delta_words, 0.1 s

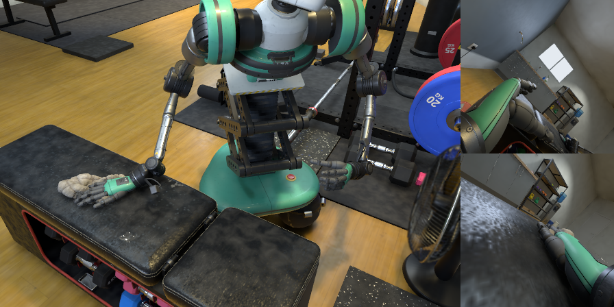R -410 863 834, -43 88 -22, -80 -48 -35, 30, tips 55 104 75, 27 144 96, 5 153 101, -18 144 98, -40 124 83. L 291 699 869, -99 -17 -1, -6 29 96, 96, tips 15 12 123, 21 -106 124, 4 -106 125, -13 -107 122, -28 -104 102. Camera 1268, 1 59 80, 100 -1 0

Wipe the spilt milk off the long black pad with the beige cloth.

R left 6 down 8 near 4 tipaway 1 tipright 2 close 1t500501500i500499501m500499502r499498502l503498504 L left 1 near 1 tipaway 0
